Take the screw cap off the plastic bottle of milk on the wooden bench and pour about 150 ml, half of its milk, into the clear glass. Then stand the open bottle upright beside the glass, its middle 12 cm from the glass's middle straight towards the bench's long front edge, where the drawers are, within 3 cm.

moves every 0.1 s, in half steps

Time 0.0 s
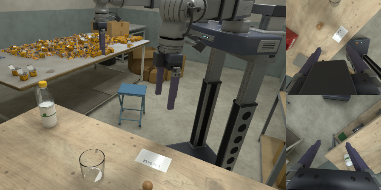C527 R451570501500600500530500405080e472507515 L518570378500600500470500595080e534507398

R500498503500500500465 L500498503
R503498500499502499500 L493498505499502501500
R504498496497504497500 L483498506499502504500
R509498487494510495500 L461496513499506510500
R513496477488518492500 L437496521498510517500
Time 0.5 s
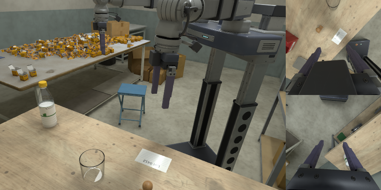C527 R452570500502600498526497403057e472507515 L513570380496600500473499596080e532507399

R518496468485526486500 L413494529495514523500
R523492464482530484500 L395490537494516527500
R525490461482532481500 L387486543494518530500
R527488459481532480500 L383482547496518531500
R525484458482532478500 L386480550496516531500
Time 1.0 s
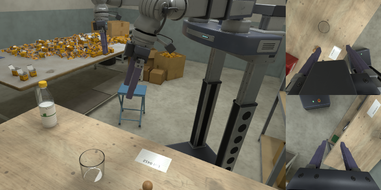C527 R457568490514597482500481402045e471507515 L488568389473596498486498599080e523507407

R524482459483530477500 L389476553496514531500
R522480461483530477500 L391474557496514531500
R522478461485530475500 L393470560496514531500
R522476461486530474500 L401468561497512530500
R522472461486530474500 L401464564498512531500
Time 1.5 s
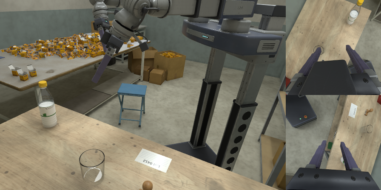C527 R462564481525591467474473407045e468507515 L465562401453588499496499600080e514507418

R521470462486530474500 L404462566498510531500
R521468465488528472500 L406460566498510531500
R518466465487526469500 L412458569500508530500
R518462465489526468500 L415456569500508530500
R517460467489526468500 L419454570500506530500
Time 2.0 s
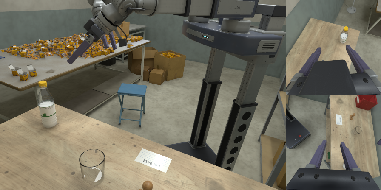C527 R467556471537578450444475421045e466507515 L441553418431573503505500600080e505507429

R518458468489524468500 L421450571500506530500
R517456470490524466500 L424448574503506530500
R516454471491522465500 L429448574503506530500
R513458474492520468500 L439452566503504527500
R512462478492516473500 L451458556502502521500
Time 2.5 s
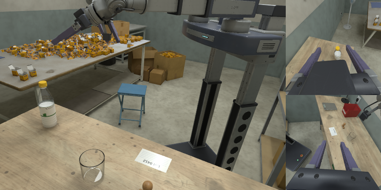C527 R470548464545565438427486433045e464507516 L425543433418557507509500600080e498507441

R508470486495512479500 L466468540502500515500
R505480491497506486500 L480478528502500510500
R504488496 L491486516500500506500
L496492507
hold
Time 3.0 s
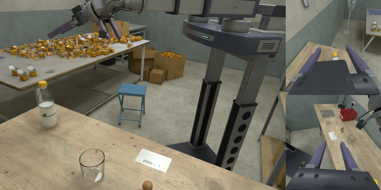C527 R471544462547558434422492438045e463507516 L420539439414550507509500600080e496507446

R501496501500502500500
hold
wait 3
L503496503
R503498503
hold
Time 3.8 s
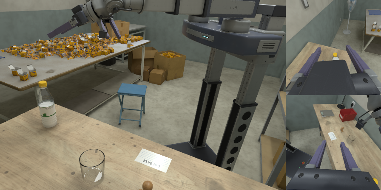C527 R471544462547558433422493438045e464507516 L420539439414550507509500600080e496507446

hold
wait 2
R501502501 L501502501
R501508501e499512499 L501508501e500512497
R501518501e497522500 L501518501e500522497
R501526501e497530500 L501526501e501530499
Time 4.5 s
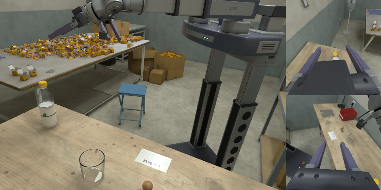C527 R471545462547558434422493438045e464509516 L420540439414550507509500600080e496509446

R501536501e499538499 L501536501e501538499
R501544501e499544499 L501542501e499544499
R501552501e500548497 L501552501e499548499
R501558501e501550496 L501558501e496550499
R501558501e501550496 L501558501e496550499
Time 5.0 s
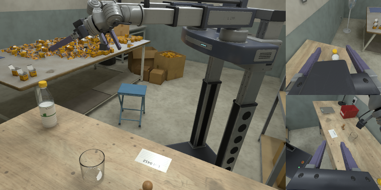C527 R471556462547559434422493438045e464519516 L420552439414551507509500600080e496519446

R501556501e500550497 L500556503e496550499
R501556501e500550497 L501554501e499550499
R501554501e499550499 L501552501e499550499
R501552501e499550499 L501550501e500550497
R501554501e499550499 L501554501e499550499
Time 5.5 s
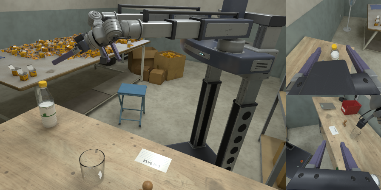C527 R472568462546559434422493438045e464532516 L420563439415551507509500600080e496532446

R500554503e499550499 L501554501e499550499
R500556500e499550499 L501554501e499550499
R500554500e499550499 L501554501e499550499
R501552501e499550499 L501552501e499550499
R501552501e499550501 L501552501e499550499
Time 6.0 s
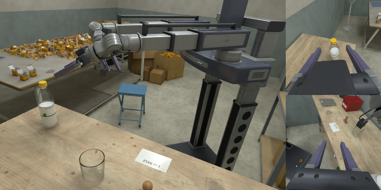C527 R471582462546559434422493438045e464544516 L420577439415552507509500600080e496544446

R501552501e500550500 L501552501e499550499
R501554501e499550499 L501554501e499550499
R501554501e499550499 L500554500e499550499
R501554501e499550499 L500552500e499550499
R501552501e499550499 L501552501e499550499
